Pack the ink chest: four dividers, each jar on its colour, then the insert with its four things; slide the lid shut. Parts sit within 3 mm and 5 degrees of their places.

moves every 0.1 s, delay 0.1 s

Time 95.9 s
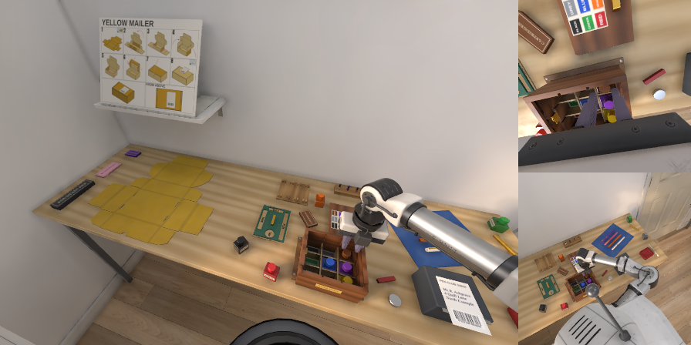C541 R567637325500600500596500472027e592562241

R457484506500486500500
R446492507499482500500
R440497508499481500500
R438500509500480501500
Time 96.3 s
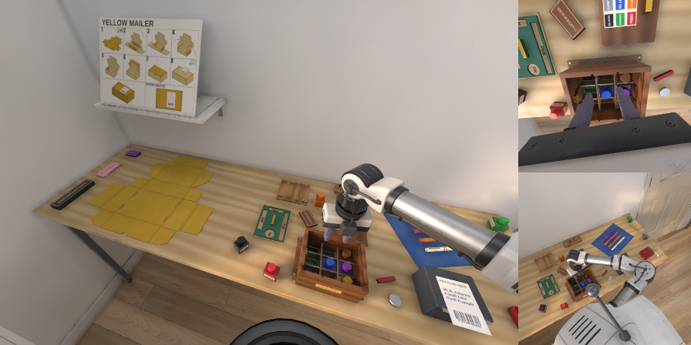C541 R552631328500600500599500489042e592560249

R437500509500480501500
R437500508500479500500e489503553
R437500508500479500500
R438500509500480501500
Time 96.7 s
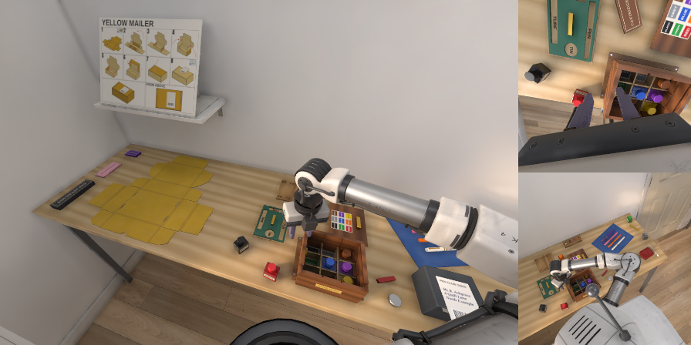C541 R526631331500600500598500518042e589559269

R438500509500480501500
R439502508500480500500
R443504507500481500500
R453508506500485501500
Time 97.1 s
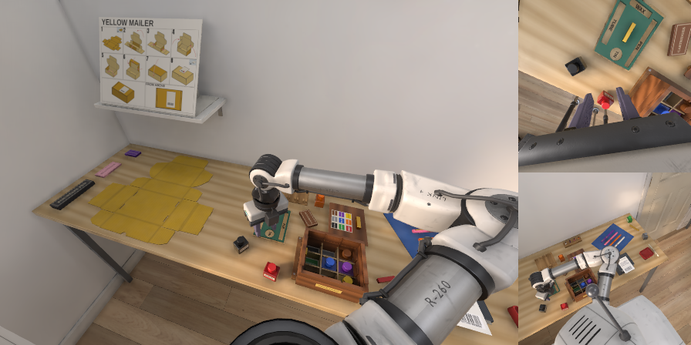C541 R498631335501600500587499548042e575560298

R465513505500489501500
R476518504500492500500
R484520502501494500500
R492519501
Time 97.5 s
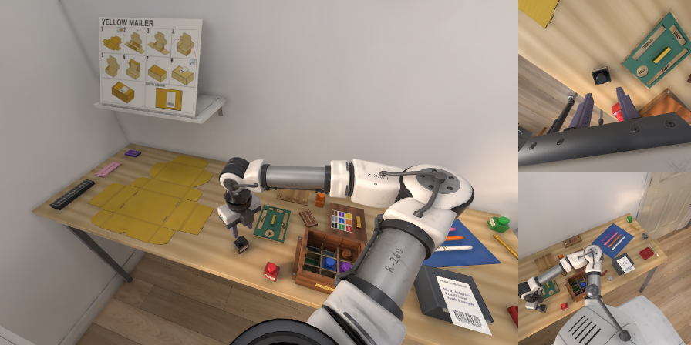C541 R485637337501600499579500561042e567563309

R497515500
R499509500
hold
hold
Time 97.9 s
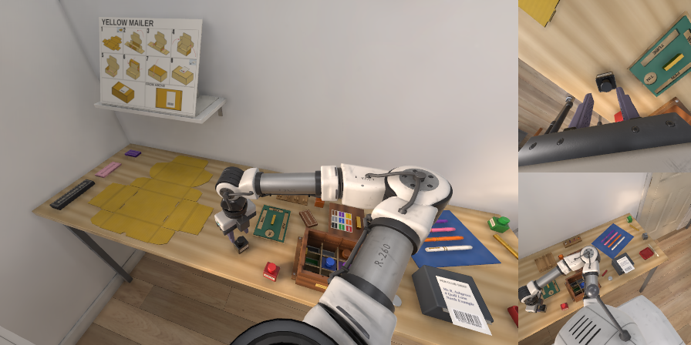C541 R483643337500600500578500562042e566566310

hold
R501506502499499500500
R502513503
R502519503
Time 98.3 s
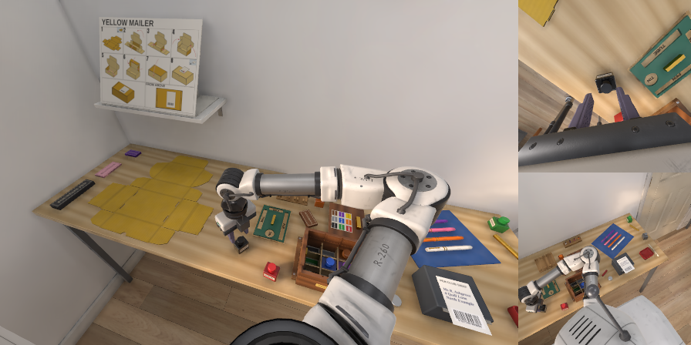C541 R483644338500600499578500563042e566566310

R501521501
R501518501
R501513501
R500506500
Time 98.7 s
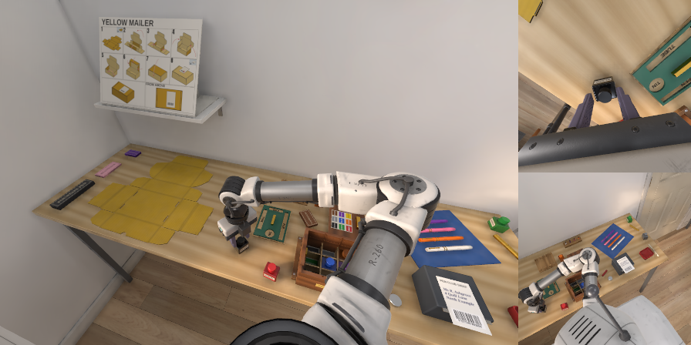C541 R484652338500600499578500563042e566570311

hold
R500500500
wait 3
R500500500500499500460
R500500500500499500460
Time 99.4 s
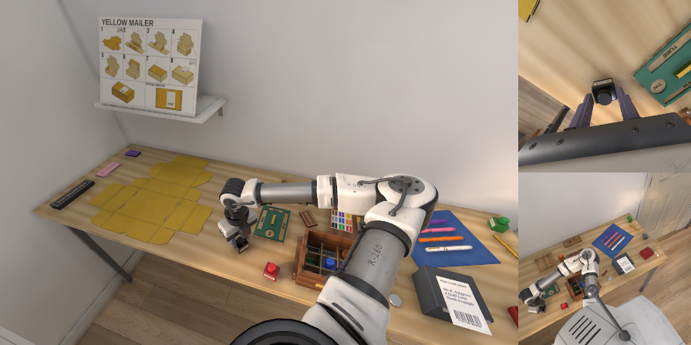C541 R484653338500600499578500563042e565571311

R500500500500500500460
hold
R500500500500500500462
hold
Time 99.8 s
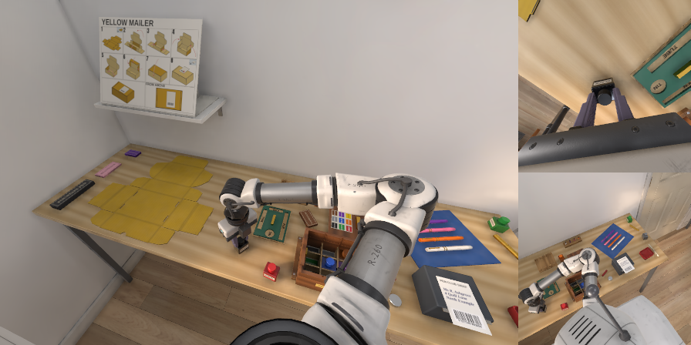C541 R484653338500600499577500563023e565571311

hold
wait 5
R500493500
R500484500
R500470500
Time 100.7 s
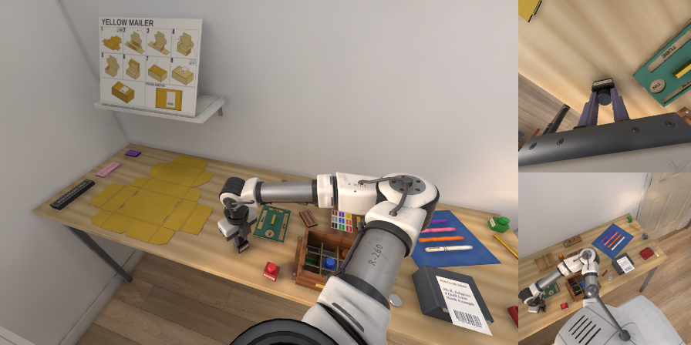C541 R484650338500600499577500564023e566569311

R500457500e504481493
R505447500500502500500
R512445499500506500500
R526454497500513500500
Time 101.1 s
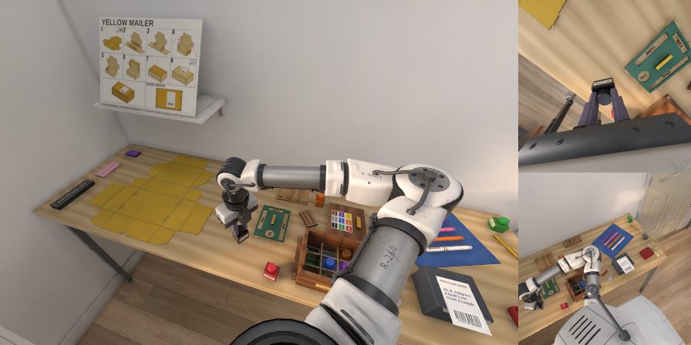C541 R486630338500600500579500561023e568560306

R540466496500519500500
R555481495499525500500
R563492495499529500500
R567499494500531500500
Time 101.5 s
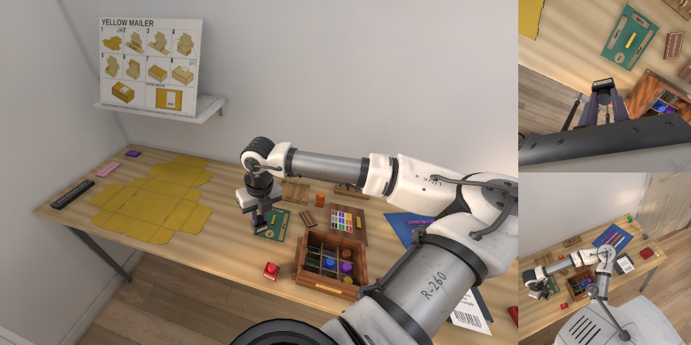C541 R506621336500600499595501532023e580554287

R567500494500531499500
R565501494500530499500e519502447
R560502495500528499500
R550505496500523500500
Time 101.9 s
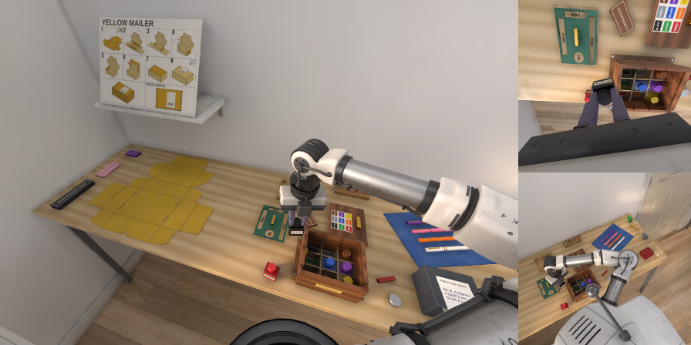C541 R530621334500600499600500494023e587554269

R537507497500517500500
R523510498500511500500
R513511499500506499500
R506507500
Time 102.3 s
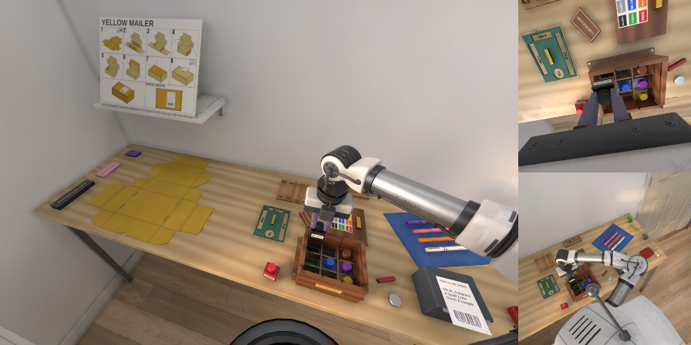C541 R544625333500600500596500472023e590557257

R502502499500501500500
hold
hold
R500506500
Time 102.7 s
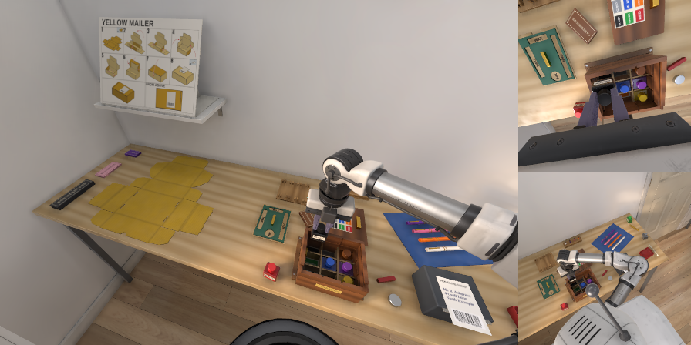C541 R544626332500600500596500471023e591557257

R500514500
R500524500
R500530500
R500531500
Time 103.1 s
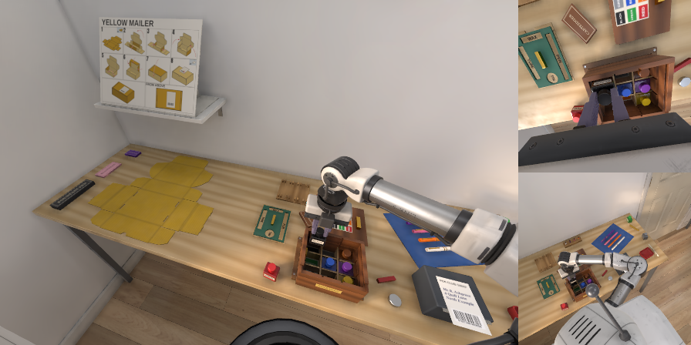C541 R544634332500600499596500471023e591561258

R500528500
R500524500
R500521500
R500520500
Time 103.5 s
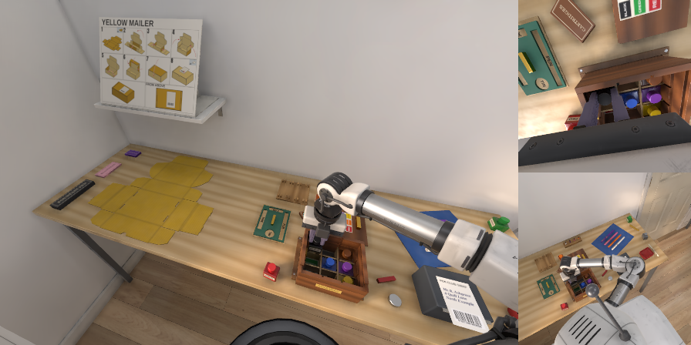C541 R544644332500600500596500471023e592565259

R500518500
R500514500
R500509499
hold
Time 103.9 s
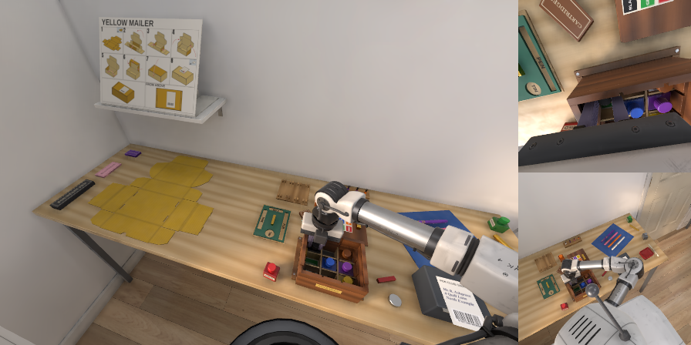C541 R544651332499600500596500471023e592569260

hold
R500502500500500500510
R500502500500500500504
hold
hold
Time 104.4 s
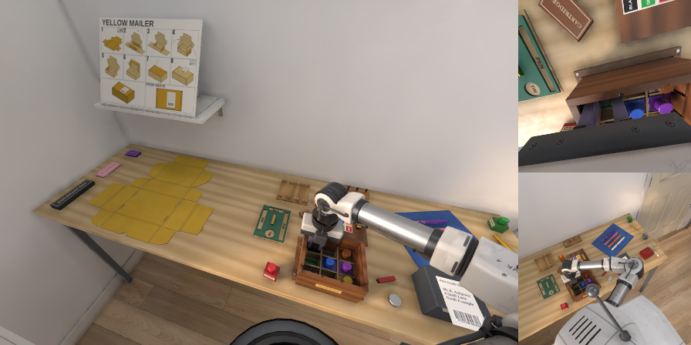C541 R545651333500600500596500471028e592569261

hold
R499500500
hold
hold
R500495500
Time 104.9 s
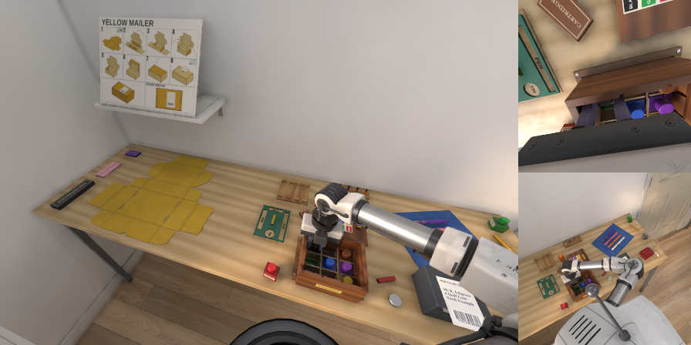C541 R544651332500600500596500471027e592569261

R500489500
R500477500
R500468500
R500464500
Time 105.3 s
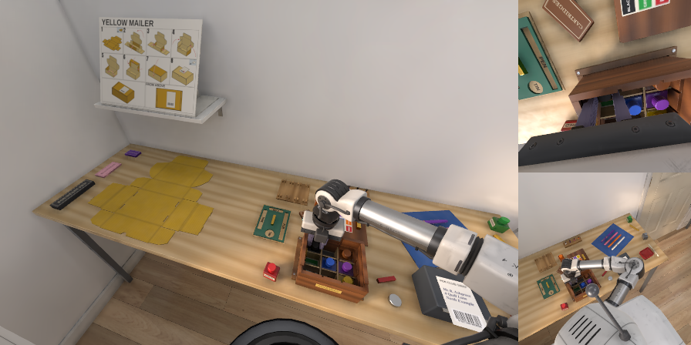C541 R544645332500600500596500471027e592565259

R500465501e498486495
R500473501
R500483500
R500492500
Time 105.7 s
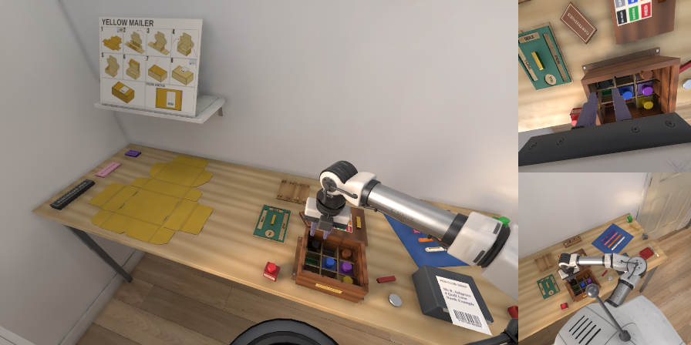C541 R544632332500600500596500471027e591560257

hold
hold
hold
B500499499
B501496498
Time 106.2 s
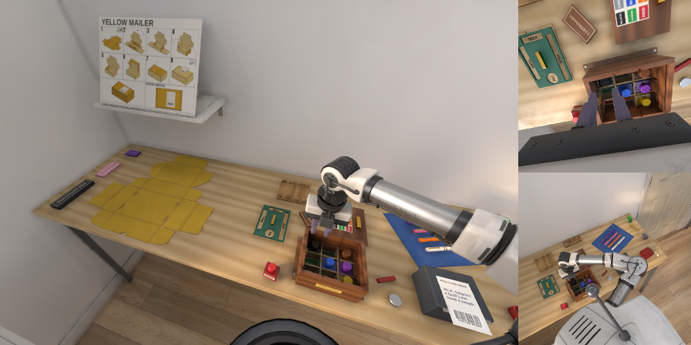C541 R544631332500600500596500471027e591559257

B503491495
B504486493
B506481490
B507476488
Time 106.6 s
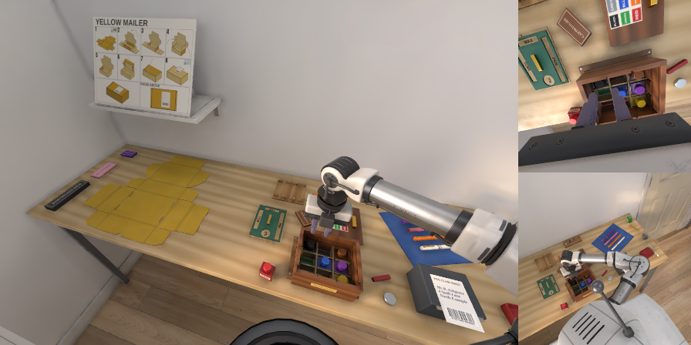C541 R544631332500600500596500471027e591559257

B508472485
B509469483
B510465481
B511462480
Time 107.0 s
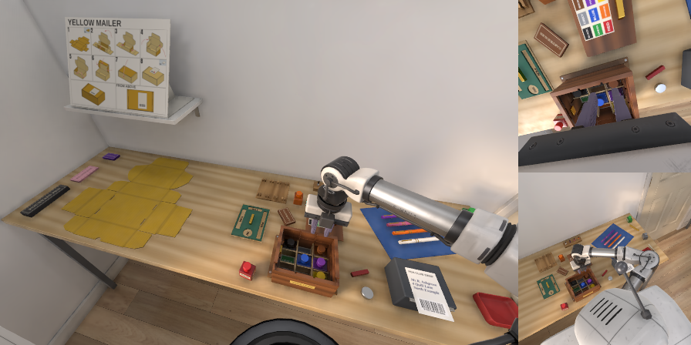C541 R544631332500600500596500471027e594559257

B511459479
B512457477
B513455476
B513454475
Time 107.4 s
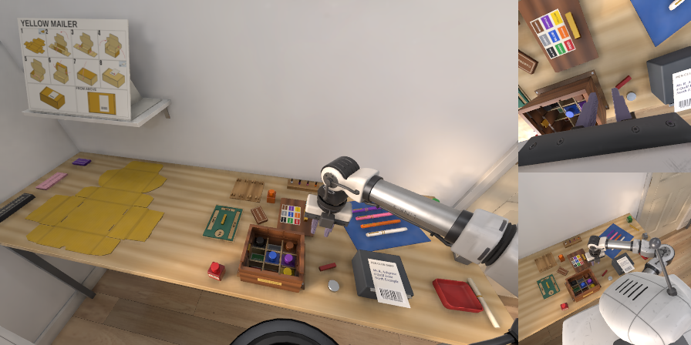C541 R544631332500600500596500471027e594559256

B513454476
B513454476
R500500500 B513454476
B512455476
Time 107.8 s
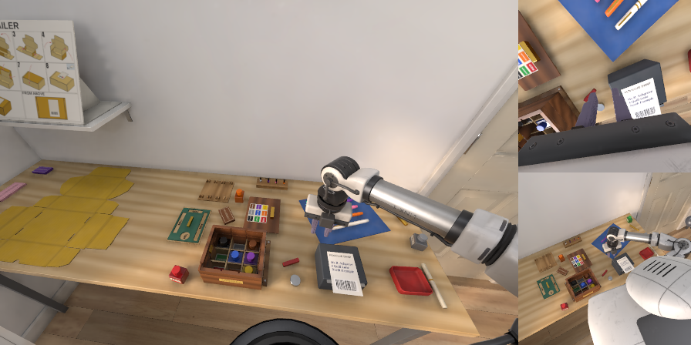C541 R544631332500600500596500471027e591559257

B512457476
B511459478
B511461479
B510464481
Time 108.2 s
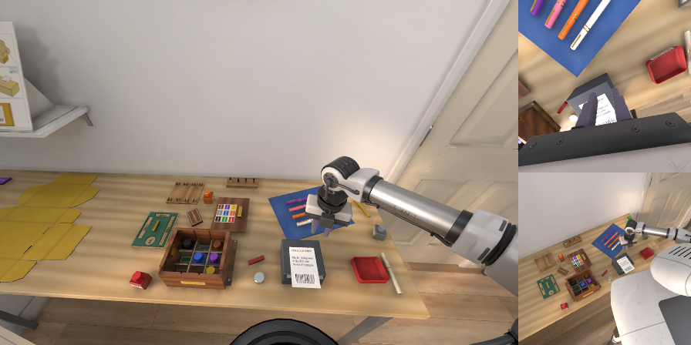C541 R544631333499600500596500471027e594559256

B510468483
B508472485
B507476487
B506480489
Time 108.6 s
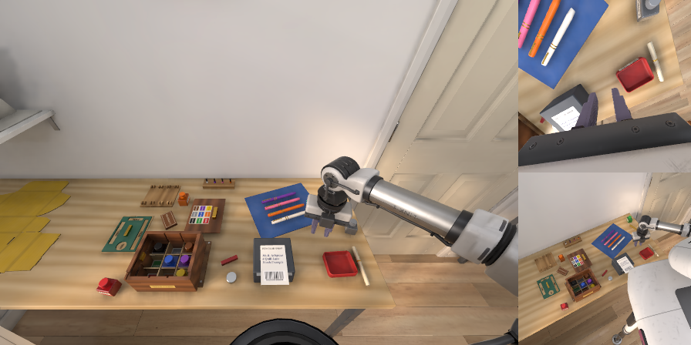C541 R544631332499600500596500471027e593559257

B505485492
B503490495
B501495497
hold
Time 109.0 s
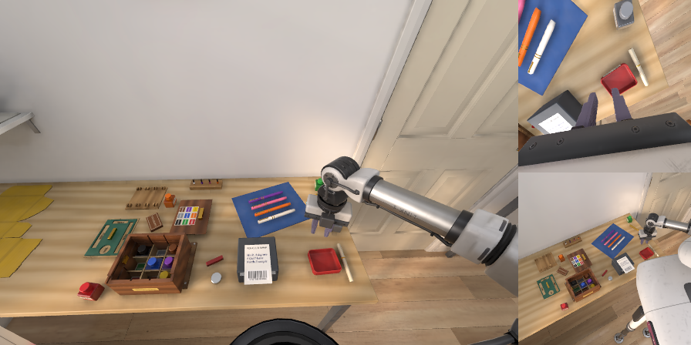C541 R544631332499600500596501471027e591559257

hold
hold
hold
hold
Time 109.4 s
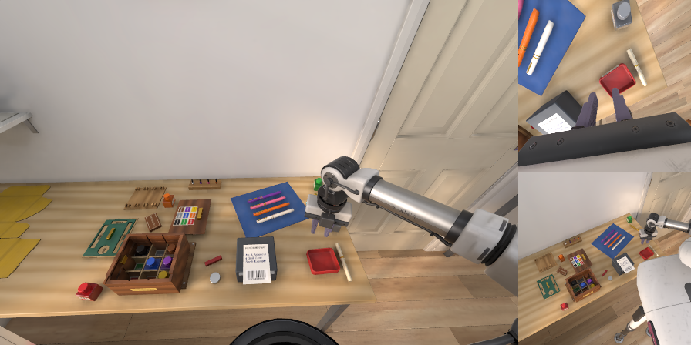C541 R544631333500600500596500471027e591559257

R494500502500498500515
R485500506500494500500
R471500511500489500500
R459500516500484500500
R447500520500480500500
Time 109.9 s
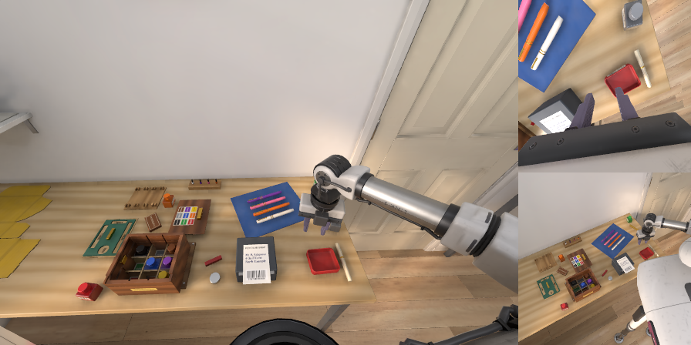C541 R539631335500600500598500479042e590559263

R440500523500477500500
R437500523500476500500
R436500524500476500500
R436500524501476501500
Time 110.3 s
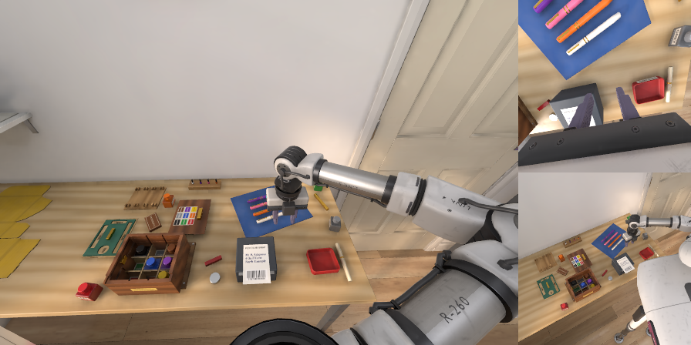C541 R512631345500600499599500514042e579560292

R436500524501475501500
R437500524501475500500
R437500524500476500500
R437500524500476500500
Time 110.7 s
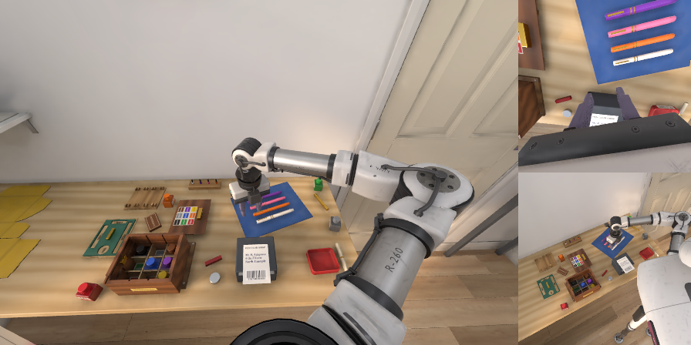C541 R489631354500600500590500543042e566561309

R437500524500476500500
R436499524501475500500e446512534
R436500523501476501500e442511530
R437500524501476501500e440509525
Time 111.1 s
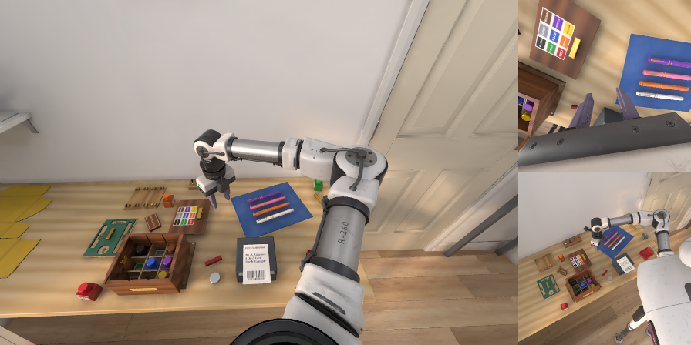C541 R464631364500600499570500572042e543564326

R437500524501476500500
R437500524501475500500
R437499525501475500500
R438500525501476500500
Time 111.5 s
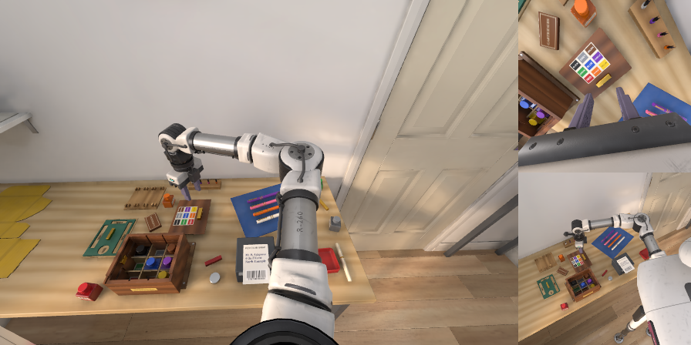C541 R437631373500600500541500591042e517568334

R440502524501477500500
R449507520500480500500
R460511516501484501500
R473517512501489501500
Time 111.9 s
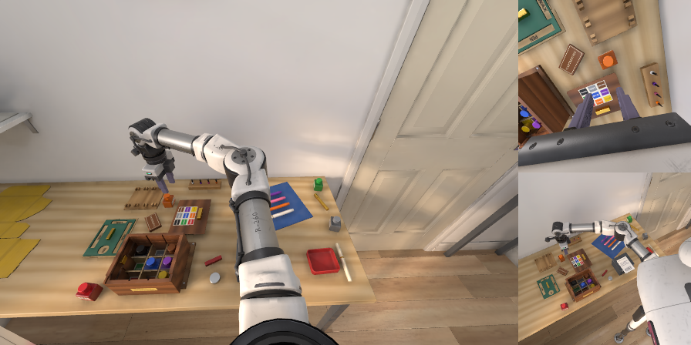C541 R413632383501600499510501600042e488572334

R483520510501493500500
R491521506
R496517503501499500500
R499510501
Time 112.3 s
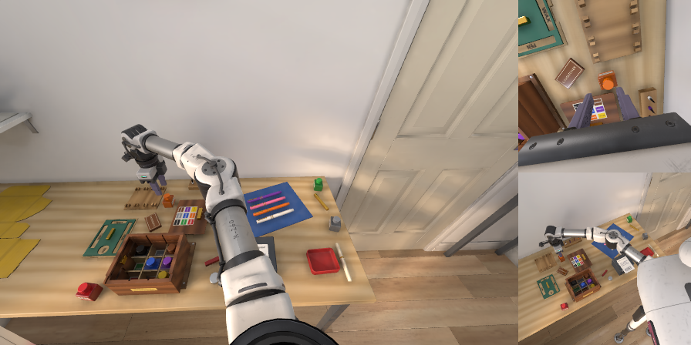C541 R405640386501600500498500600042e475577331

hold
hold
hold
R501503502500499500500
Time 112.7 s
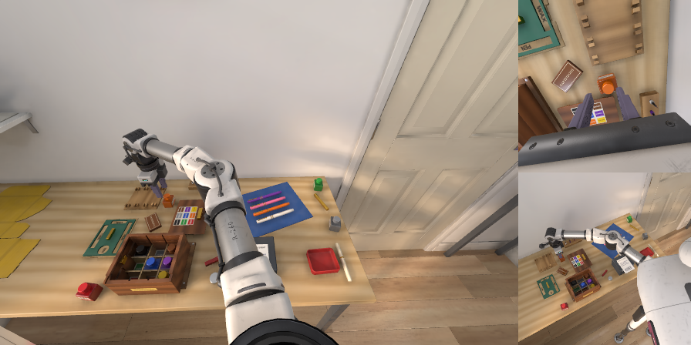C541 R404643386500600500498500600042e475578331

R502508503
R502514504499498501500
R501517504499498501500
R501518503500498500500
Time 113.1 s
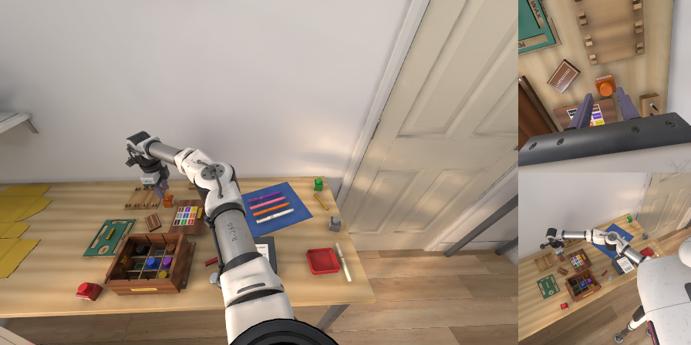C541 R405647388499600499496501600042e474581331

R500517501
R500512501
R500508500
R501504500
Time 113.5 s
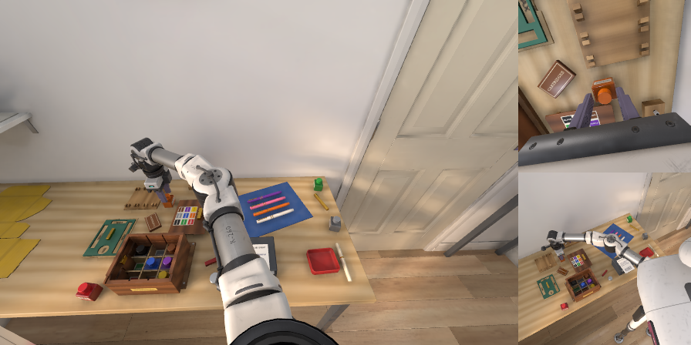C541 R405653388500600500495500600042e473584331

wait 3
R500500500500500500460
R500500500500500500460
R500500500500500500460
hold
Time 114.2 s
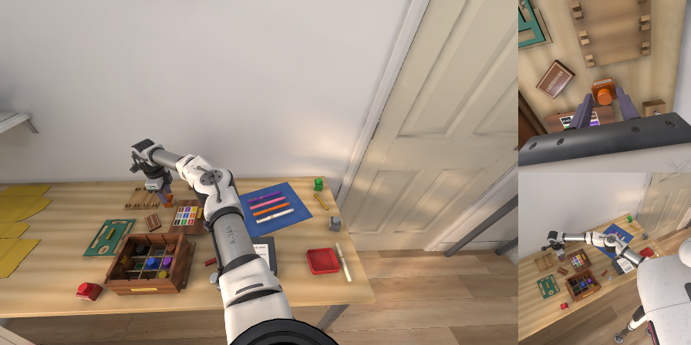C541 R405653388500600500495500600037e474584331

R500500500500500500464
hold
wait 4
R500494500
R500487500
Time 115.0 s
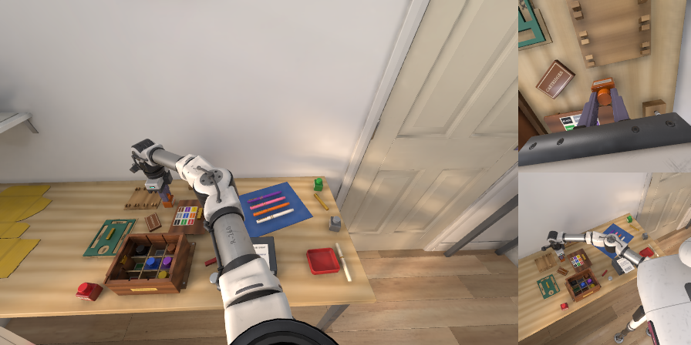C541 R405653388500600500495500600023e474584331

R499473500
R500462499
R500450497500498500500
R501446494500496500500
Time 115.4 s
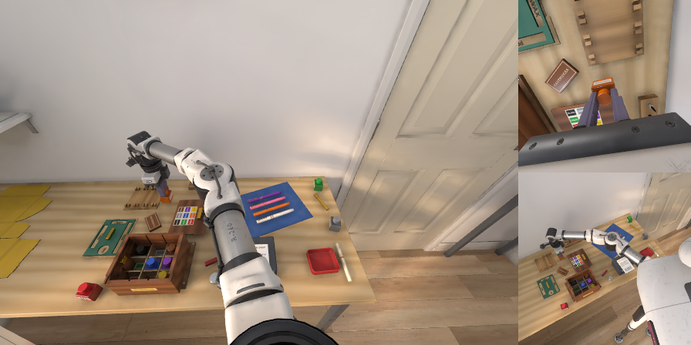C541 R405644388500600500495500600023e475579331

R503451485500491500500
R505462475500486500500
R507477462499479500500
R507488453499474500500
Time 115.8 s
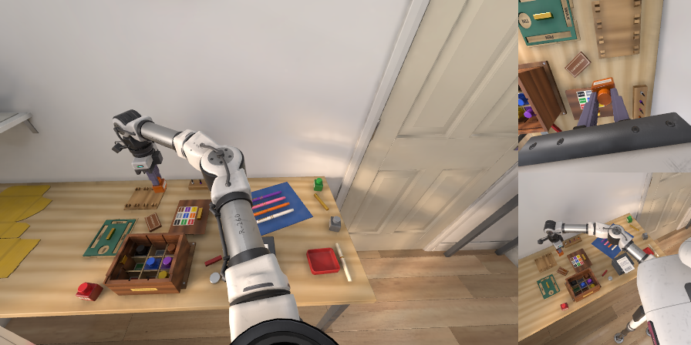C541 R406623380499600501479499598023e485567333

R508495447499471500500
R509499445499470499500
R509501445499470499500
R508501445499469500500
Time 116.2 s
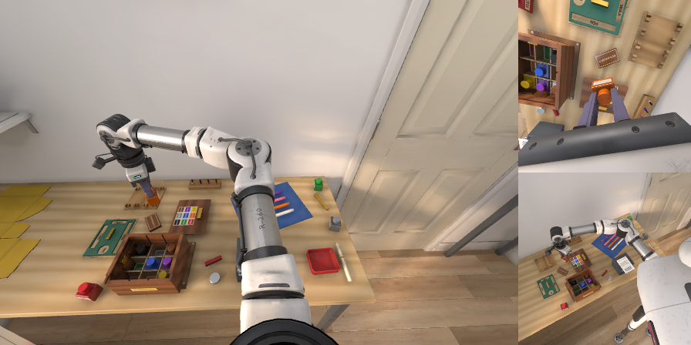C541 R410621359500600500442500582023e497564335

R508501445499469500500
R509501445499469500500
R509500445499469500500
R508500446499470500500
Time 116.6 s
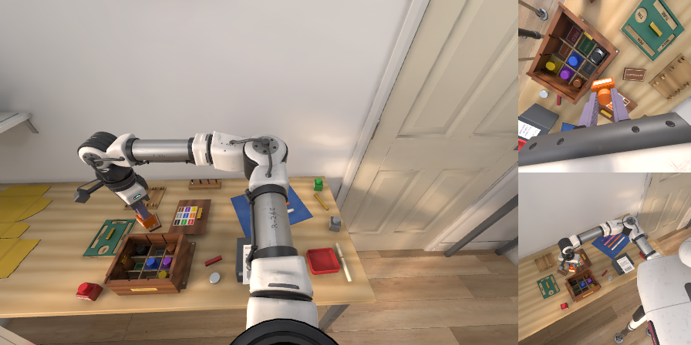C541 R414621337499600500413499550023e504564335

R508501447500471500500
R508503450500472499500
R507506458499477499500e497507501
R504508468499482500500
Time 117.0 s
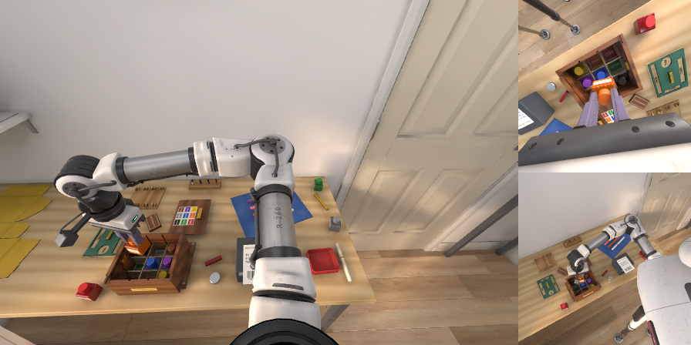C541 R417621316500600501401500512023e504564335

R502510480499489500500
R501510488500494500500
R501507495500497500500
hold
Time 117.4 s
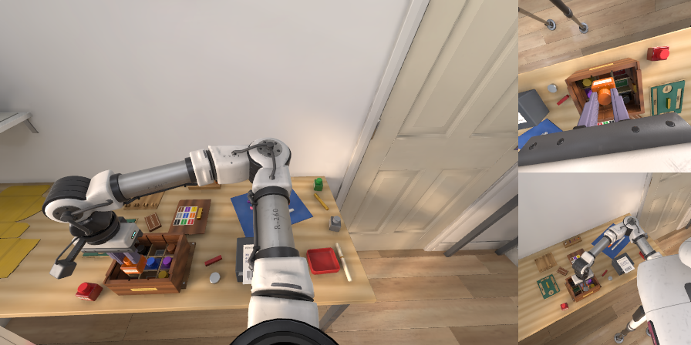C541 R418625309500600500400500498023e503566335

hold
hold
R501505502
R501512504
